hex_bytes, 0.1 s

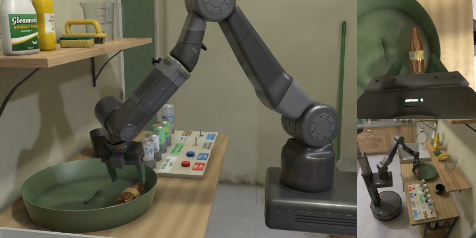R -147 442 1082, 9 92 37, 97 0 -25, 74. Base. Camera 538, 0 24 97, 100 1 0

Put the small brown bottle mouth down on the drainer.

7F47FA81C7FA8057FF53E800800800
